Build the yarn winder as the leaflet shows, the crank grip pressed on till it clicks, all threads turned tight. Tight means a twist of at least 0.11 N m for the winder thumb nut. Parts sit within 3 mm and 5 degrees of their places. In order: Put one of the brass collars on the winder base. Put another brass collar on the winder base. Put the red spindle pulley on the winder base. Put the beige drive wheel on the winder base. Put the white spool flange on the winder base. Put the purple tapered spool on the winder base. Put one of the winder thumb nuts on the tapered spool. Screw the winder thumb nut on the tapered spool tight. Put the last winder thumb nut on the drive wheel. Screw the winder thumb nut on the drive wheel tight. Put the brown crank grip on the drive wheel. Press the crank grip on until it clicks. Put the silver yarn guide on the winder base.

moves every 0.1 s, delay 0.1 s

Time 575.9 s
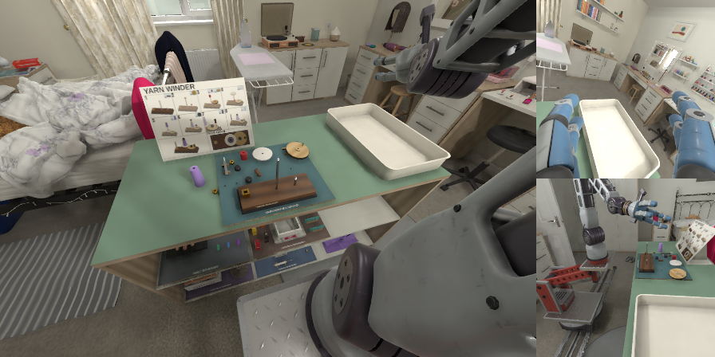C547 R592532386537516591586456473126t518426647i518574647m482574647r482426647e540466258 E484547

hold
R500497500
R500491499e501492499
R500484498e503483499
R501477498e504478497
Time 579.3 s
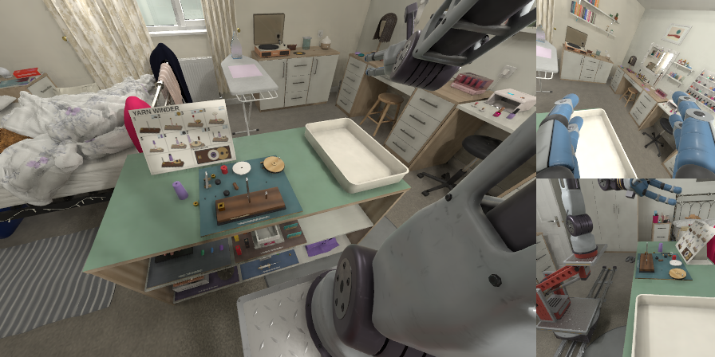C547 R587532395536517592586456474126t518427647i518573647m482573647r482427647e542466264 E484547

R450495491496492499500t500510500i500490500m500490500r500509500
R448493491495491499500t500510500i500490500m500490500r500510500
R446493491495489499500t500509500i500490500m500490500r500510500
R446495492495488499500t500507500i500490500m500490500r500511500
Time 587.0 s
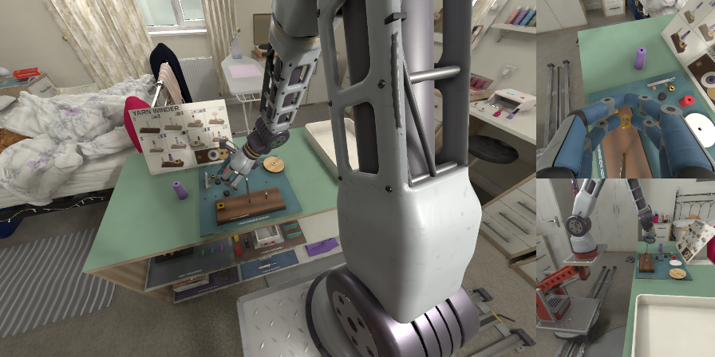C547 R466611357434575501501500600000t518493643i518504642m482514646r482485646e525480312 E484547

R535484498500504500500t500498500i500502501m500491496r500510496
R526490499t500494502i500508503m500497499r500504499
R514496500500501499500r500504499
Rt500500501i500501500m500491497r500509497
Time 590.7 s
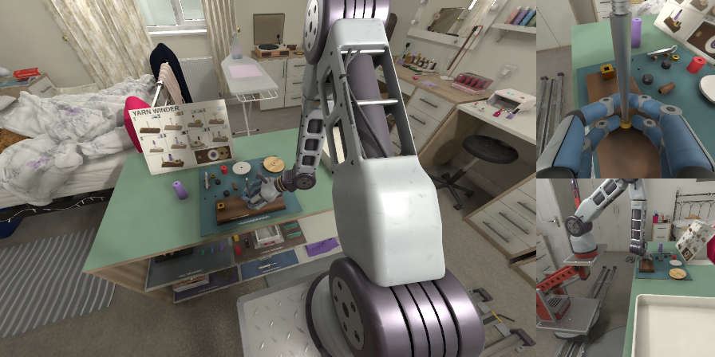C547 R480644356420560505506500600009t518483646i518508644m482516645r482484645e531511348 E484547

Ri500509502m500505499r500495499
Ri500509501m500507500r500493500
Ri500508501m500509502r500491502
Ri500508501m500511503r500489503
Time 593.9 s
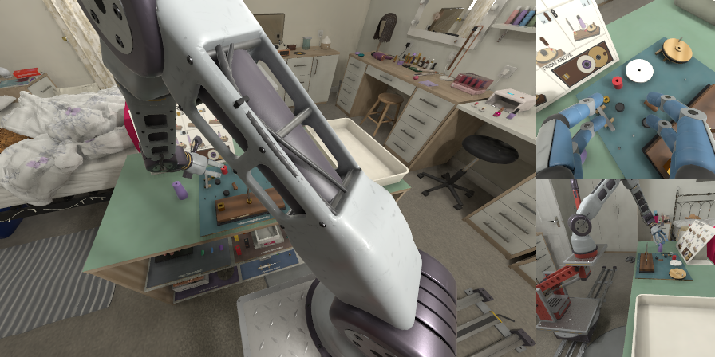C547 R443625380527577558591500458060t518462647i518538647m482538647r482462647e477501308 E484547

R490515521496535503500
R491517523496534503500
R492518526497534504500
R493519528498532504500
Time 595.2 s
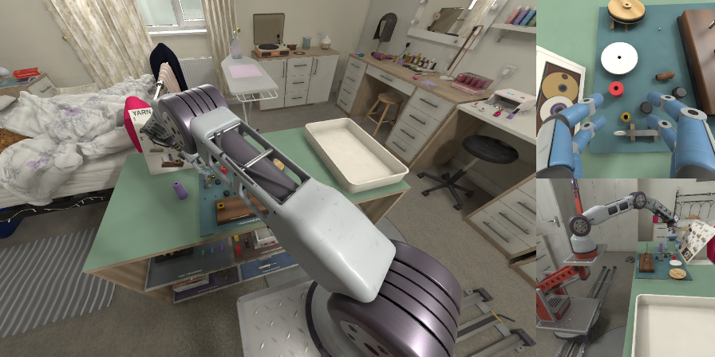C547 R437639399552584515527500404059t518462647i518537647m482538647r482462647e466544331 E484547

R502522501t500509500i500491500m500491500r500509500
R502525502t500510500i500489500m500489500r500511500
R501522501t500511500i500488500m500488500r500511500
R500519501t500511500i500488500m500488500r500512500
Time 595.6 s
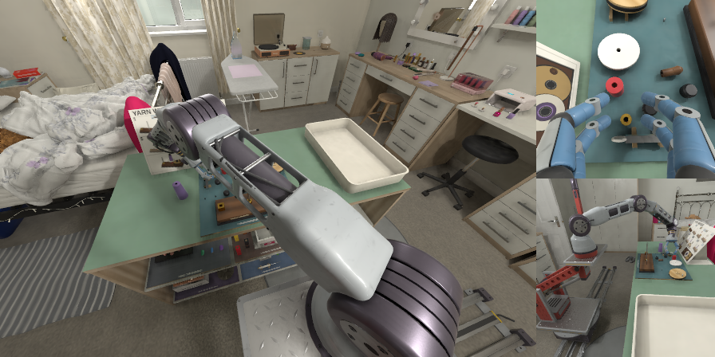C547 R438648399552584515527500404036t518474647i518526647m482526647r482473647e466551333 E484547

R500513500t500511500i500488500m500488500r500512500
R500506500t500511500i500489500m500489500r500512500
Rt500504499i500493498m500493498r500507498
R500501500t500509496i500486494m500485494r500515494
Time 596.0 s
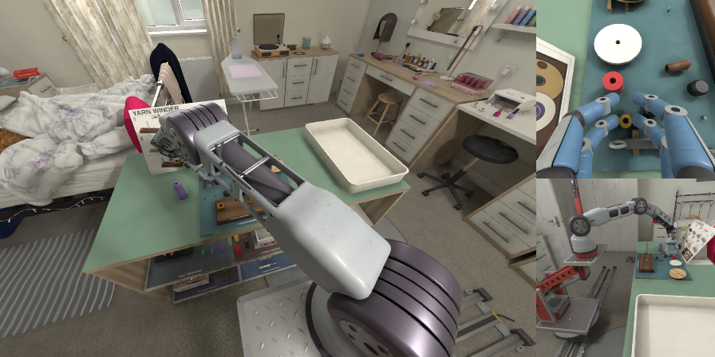C547 R438651399552584515527500404012t518486647i518514647m482517648r482483648e465553333 E484547

Rt500514493i500479489m500475488r500524488
Rt500515492i500478488m500472486r500527486
Ri500484491m500472485r500527486
Rt500503498i500494497m500481491r500517492
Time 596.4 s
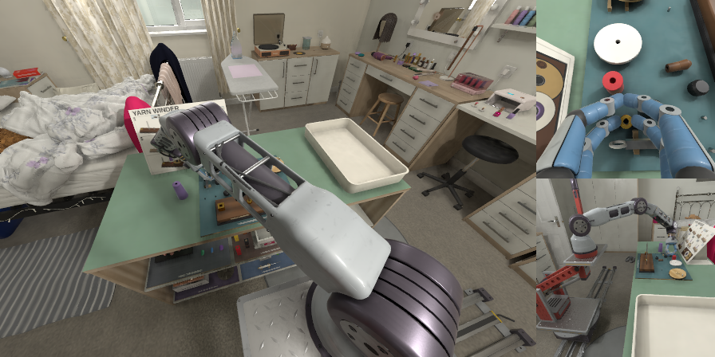C547 R438652399552584515527500404000t518493643i518503642m482515646r482486645e465553333 E484547

Rt500496502i500504502m500491497r500507498
Rt500493503i500509504m500496499r500502500
Rt500494502r500503499
Rt500501499i500499499m500489496r500511496
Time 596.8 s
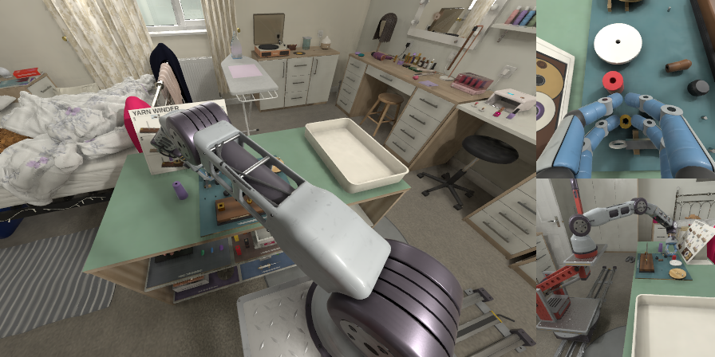C547 R438652399552584515527500404005t518488645i518509644m482515646r482484647e465553333 E484547

Rt500511495i500485492m500479490r500522490
Rt500516492i500478487m500472485r500529485
Rt500512494i500483491
Rt500506497i500491496m500478489r500521490
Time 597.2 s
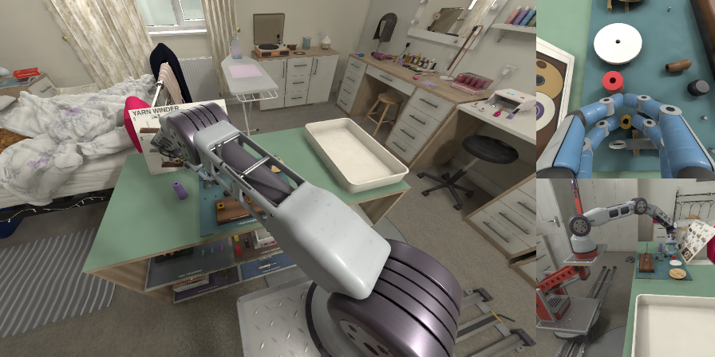C547 R438652399552584515527500404000t518492643i518503641m482514646r482486645e465553333 E484547

Rt500499501i500501501m500487495r500512496
Rt500493503i500510504m500497499r500503500
hold
Rt500496501i500506502m500495498r500505498
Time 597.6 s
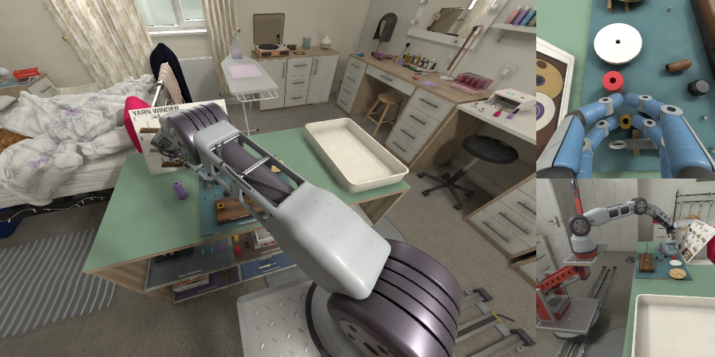C547 R438652399552584515527500404003t518488645i518508643m482515646r482484646e465553333 E484547

Rt500507497i500491496m500483493r500516493
Rt500515493i500479489m500473487r500526487
R500499500t500515493i500479489m500472486r500527486
R503489498t500507496i500489494m500476488r500523489
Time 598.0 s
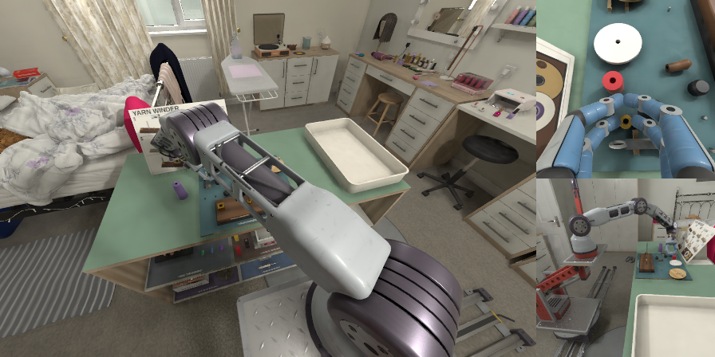C547 R438652399552584515527500404000t518492643i518503641m482514646r482485646e465553333 E484547

R508478496t500500499i500499500m500486494r500514495
R520471489t500493503i500509504m500496499r500504499
R532472483t500493503i500510504m500497499r500503499
R539471479
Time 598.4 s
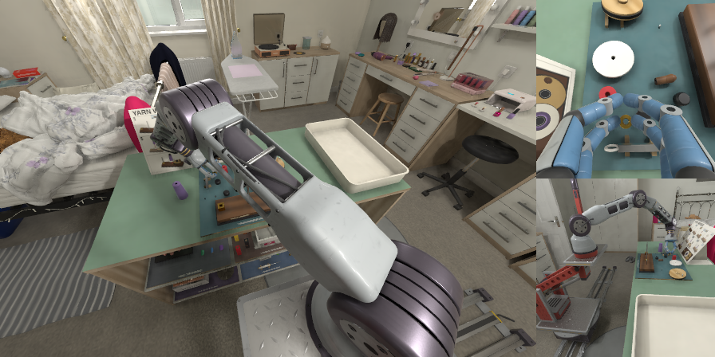C547 R444643396552584515527500404002t518488644i518507643m482515646r482485646e468542332 E484547

R540473480500498500500t500505498i500494497m500486494r500514495
R538476482500491500500t500514493i500481490m500475488r500524488
R536481486500483499500t500516492i500478488m500472485r500528486
R531487490500474499500t500511495i500485492m500472486
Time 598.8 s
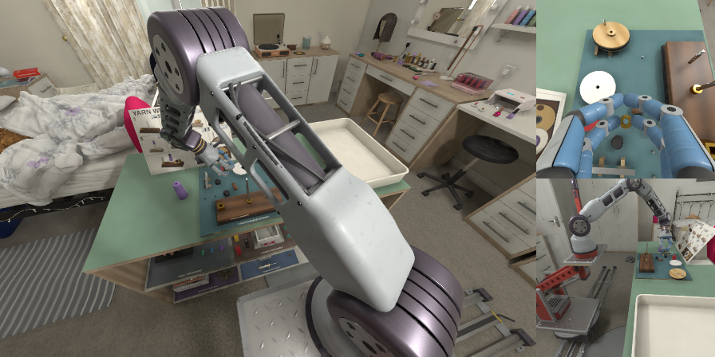C547 R461632388550584520536501407000t518492642i518503641m482514646r482486645e477518326 E484547

R525492493500467499500t500504499i500495498m500481492r500518492
R520496496500464499500t500496502i500504503m500491497r500508497
R518498497500463500500t500492502i500510504m500497499r500502499
R518499498500464500500t500493502
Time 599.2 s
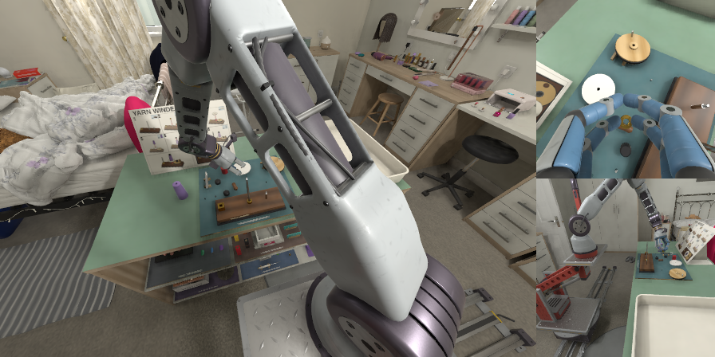C547 R471629386535584542576500435000t518490644i518505642m482515646r482485646e486502319 E484547

R517500498500465500500t500503498i500497498m500486494r500513495
R514502499500468500500t500514494i500482491m500476488r500524489
R512502500500472500500t500516493i500478489m500472486r500528487
R511502500500475500500i500485492r500527487
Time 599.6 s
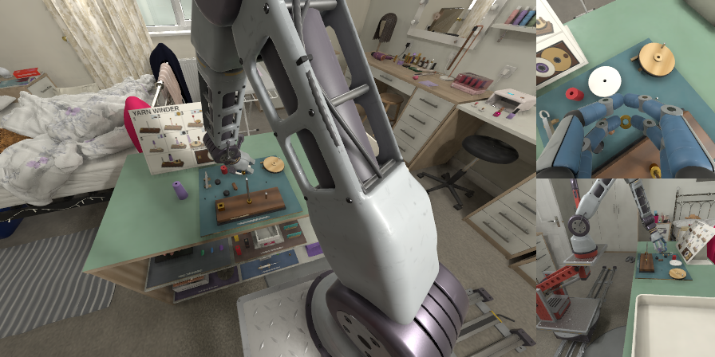C547 R477629386511584553598500480000t518492642i518504641m482514645r482485645e496493317 E484547

R510501500500477500500t500503499i500495498m500482493r500518493
R509501500501479500500t500496502i500505503m500492498r500508498
R508502500501479500500t500492503i500510504m500497499r500503499
R508503499500479500500r500503499
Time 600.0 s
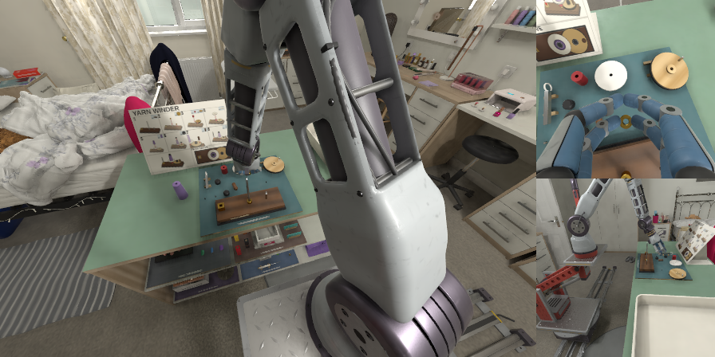C547 R481630385491584554599500517002t518489644i518507643m482515646r482485646e506490319 E484547

R508502499500479500500t500503499i500496498m500486495r500513495
R508502499500479500500t500514494i500482491m500475489r500524489
R509502498500479500500t500516492i500478488m500472485r500528486
R510502496500478500500i500485492m500473486
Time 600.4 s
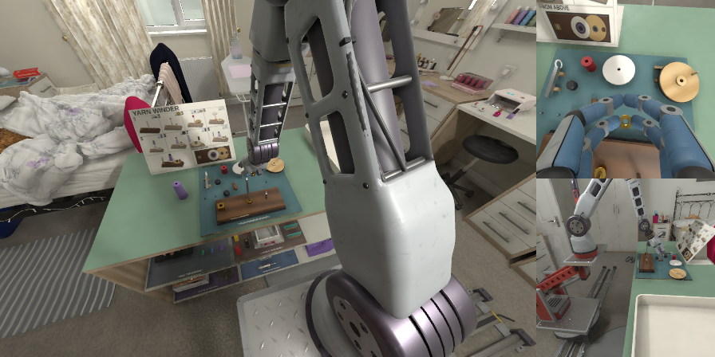C547 R484631384475584549589500546000t518492643i518503641m482514646r482485646e514490323 E484547

R510502494500477500500t500504498i500494497m500480491r500520491
R510502493500476500500t500497501i500503501m500490496r500510496
R512502490500474500500t500492503i500510504m500497499r500503499
R513502487500471500500m500497499
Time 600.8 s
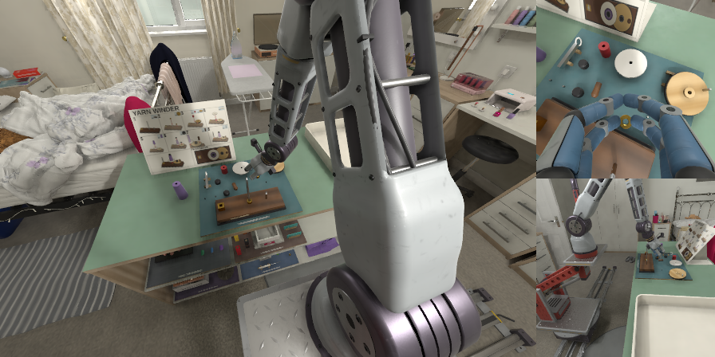C547 R488632382462584539571500570000t518490643i518505642m482514646r482485646e520490326 E484547

R515502480500473500500t500501500i500499500m500489496r500512496
R516500469500479500500t500512495i500485493m500478490r500522490
R515498463500487500500t500517492i500478488m500472486r500528486
R511497467500494500500t500512494i500483491
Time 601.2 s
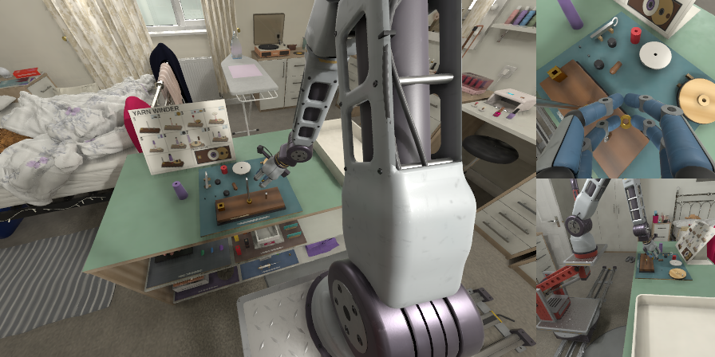C547 R494632371451584524543500590000t518492643i518504641m482514646r482485646e529490327 E484547

R507498476t500505498i500492497m500479491r500521491
R503499488t500498501i500502502m500489496r500511496
Rt500492503i500510504m500497499r500503499
hold
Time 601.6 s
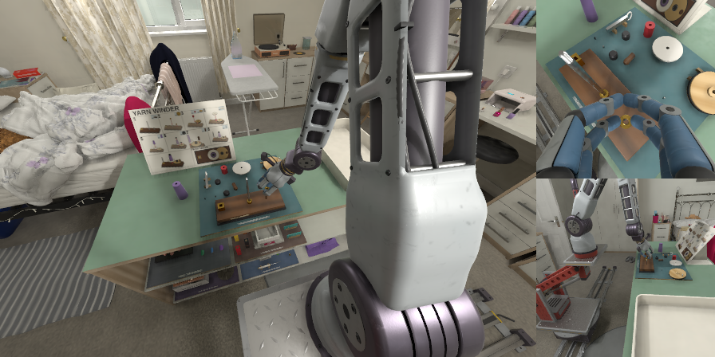C547 R497631362450583523541500591000t518491643i518505642m482515646r482485646e532487324 E484547

R500500500t500497501i500505501m500494498r500506498
R500501500t500508496i500490495m500483492r500517493
R499503499t500516492i500478488m500473486r500527486
R498505499t500515493i500479489m500472485r500528486
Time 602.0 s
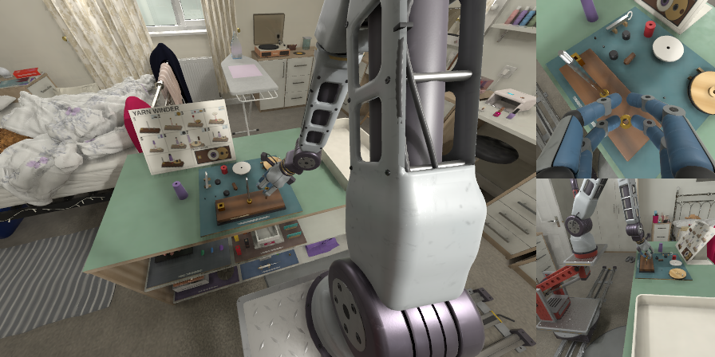C547 R496632362450584523541500591000t518492642i518504641m482514646r482485646e531487325 E484547

R498506499t500509496i500487493m500474487r500526487
R499506500t500502499i500497499m500483493r500517493
R499505500t500495502i500507503m500493498r500507498
R500505500t500492503i500510504m500497499r500503499
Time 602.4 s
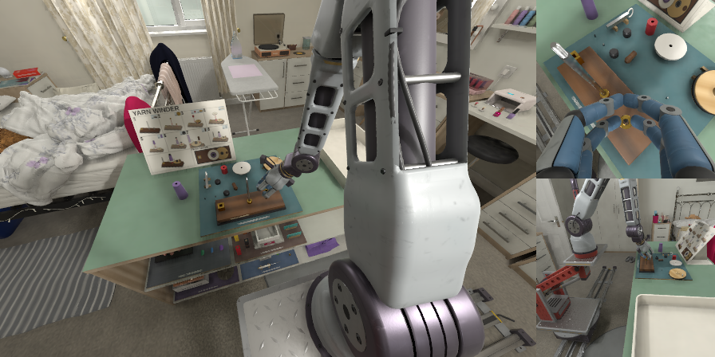C547 R496634362450584523541500591000t518491643i518505642m482515646r482485646e531489327 E484547

Rt500494502i500508503m500495498
Rt500505498i500493497m500484493r500516494
Rt500515493i500480490m500474487r500526487
Rt500516493i500479489m500472486r500528486
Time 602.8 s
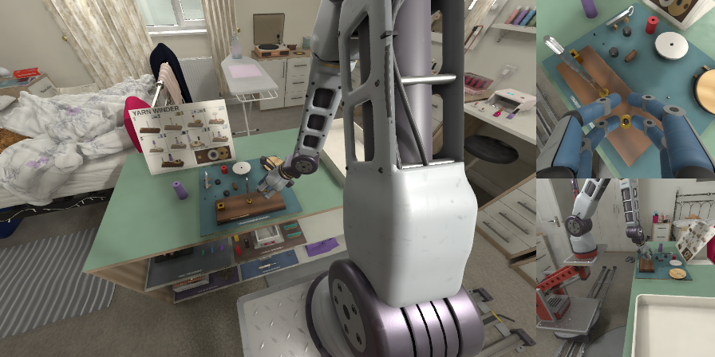C547 R496635362450584522541500591001t518489643i518507643m482514646r482485646e531490328 E484547

R500501500t500510495i500486492m500473486
R500508500t500503499i500496498m500482492r500518492
R500514500t500495502i500506503m500492498r500508498
R500518500t500492503i500511504m500497499r500503499
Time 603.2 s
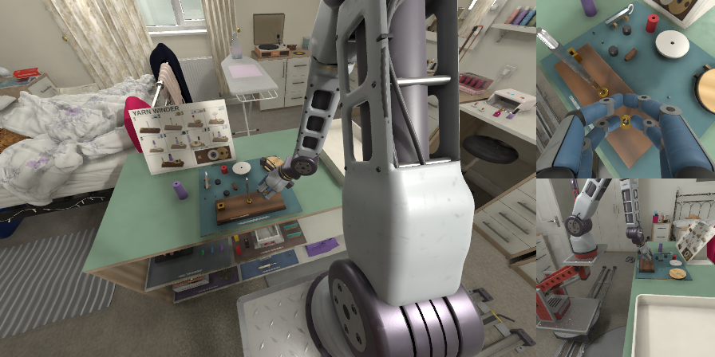C547 R496637362450584523541500591000t518492643i518504641m482514646r482485646e530491329 E484547

R500518500
R500516500t500504498i500495498m500485494r500515494
R500510500t500514494i500480491m500475488r500525488
R500504500t500516493i500477489m500472486r500528486
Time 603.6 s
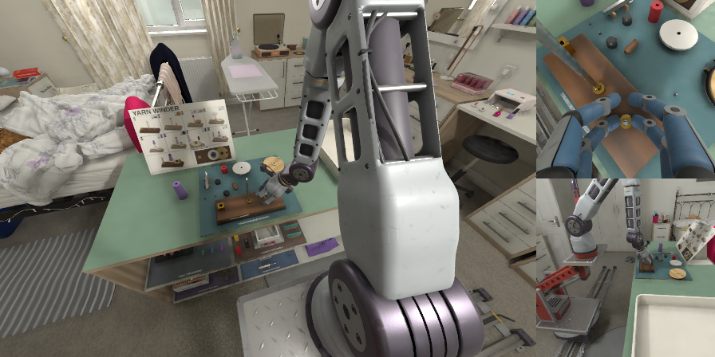C547 R496644362450583522541500591003t518489644i518508643m482515646r482485646e529497336 E484547

Rt500510495i500485491
Rt500503499i500496498m500482493r500518493
R500502500t500496501i500505502m500492497r500508497
Rt500482504i500511505m500506500r500494500
Ri500511504m500505499r500495499
Ri500510503m500505499r500495499
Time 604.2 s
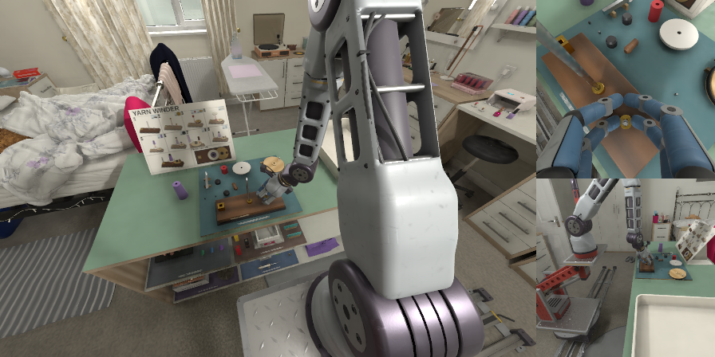C547 R496644362450584523541500591012t518482645i518510644m482516645r482484645e529498336 E484547

Ri500509501m500506499r500494499
Ri500508501m500507500r500492500
Ri500508501m500510502r500490502
Rt500501500m500511502r500489502
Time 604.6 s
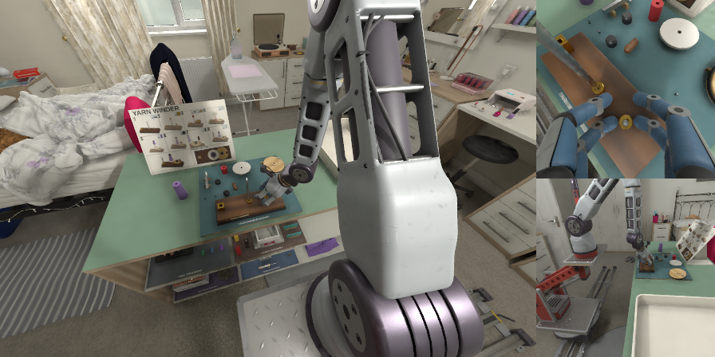C547 R496644362450584523541500591030t518474646i518520646m482521644r482478644e529498337 E484547

hold
hold
hold
R504493498m500497501r500503501
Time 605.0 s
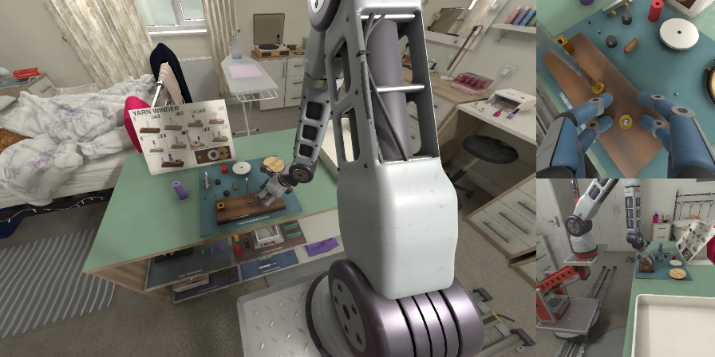C547 R496644362450584523541500591033t518475646i518524647m482528645r482472644e529498336 E484547

R508483497m500499500r500501500
R508472502t500496500i500504500m500501500r500498500
R503467511500501500500t500493500i500508500m500508501r500492501
R494468524500502501500t500490500i500511500m500511501r500488501
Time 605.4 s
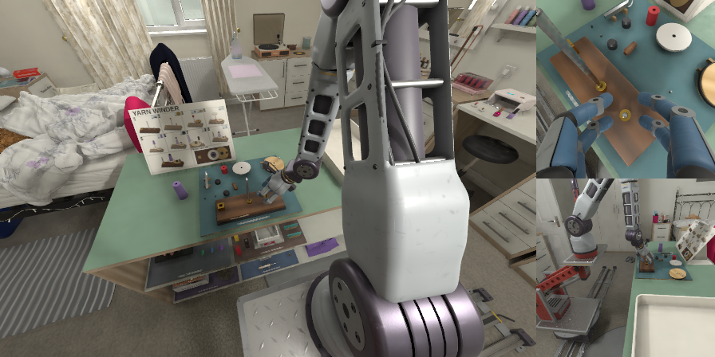C547 R498636362450583523541500591037t518473647i518526647m482528645r482471645e533489327 E484547

R483475535501503503500t500489500i500512500m500513501r500487501
R473487540502504504500t500489500i500512499m500513500r500487500
R467497539502504504500t500492500m500508500r500492500
R464505537502504504500i500505500r500497500
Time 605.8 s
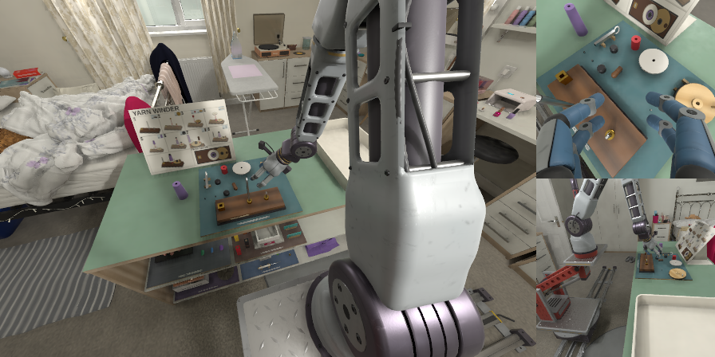C547 R490627377448581527545500589064t518460647i518540647m482543647r482456646e528489327 E484547

R462508535503505505500m500499500
R460511533503505505500r500502500
R460511531503505504500
R458512529503505504500
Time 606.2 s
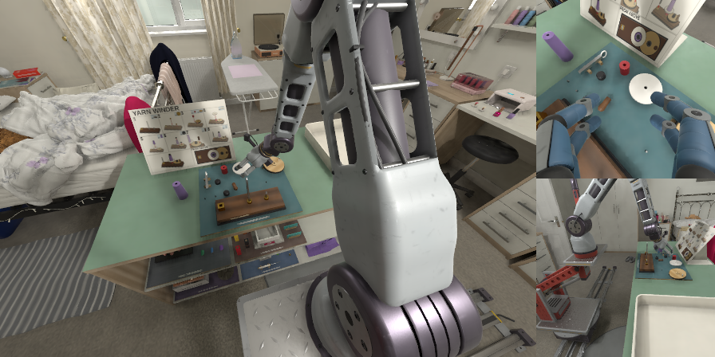C547 R476630391445577532551500586070t518457647i518543647m482544647r482455646e521496332 E484547

R457513527503504503500
R456514524502503502500
R458513520502502502500
R464511515
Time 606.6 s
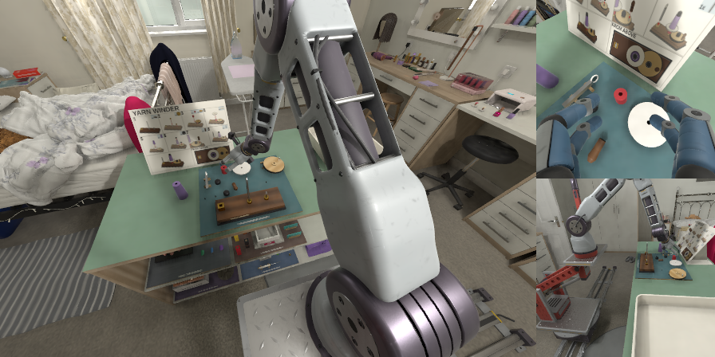C547 R457636403444574537555500583070t518457647i518543647m482543647r482456646e509506338 E484547

R473508511
R485504506
hold
hold
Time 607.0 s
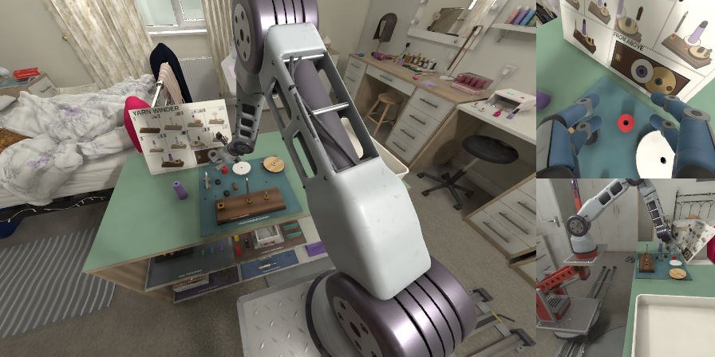C547 R445639408444573539556500583070t518457647i518543647m482543647r482456646e502512340 E484547

R501507500t500502500i500498500m500498500r500502500
R501514500t500505500i500495500m500495500r500506500
R501517500t500509500i500492500m500491500r500509501
R501514499t500510500i500490500m500489500r500511500
